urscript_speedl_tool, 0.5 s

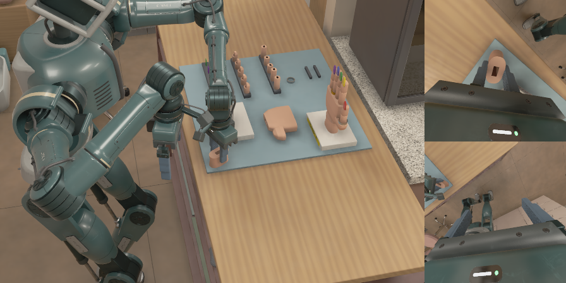R -93 997 963, 0 100 0, -13 0 -99, 110. L 15 1294 1251, 0 100 0, -61 0 80, 32. Base. Camera 2215, 0 70 71, 100 0 0

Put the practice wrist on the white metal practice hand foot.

speedl(in_tool([0.000, 0.000, 0.000, 0.00, 0.00, 0.00]), a=5) # right
rq_move(0) # right
speedl(in_tool([-0.005, 0.003, -0.076, -0.01, 0.00, -0.09]), a=5) # left
rq_move(255) # left
set_base([0.000, 0.000, 0.000])
